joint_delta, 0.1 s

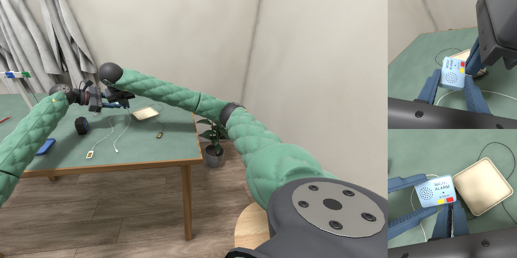R joints 70 45 -57 101 -133 103 62, 891 -325 90, 44 -27 -86, -39 -91 9, 6. L joints 70 0 -53 59 -76 65 -88, 932 -301 103, -11 -91 -39, -81 31 -49, 39. Torso joints 479. Camera 130 -65 456, 61 -56 -56, -68 -73 1

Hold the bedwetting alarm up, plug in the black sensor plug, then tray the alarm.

R499500500501501501501495 L500500500501499497501490
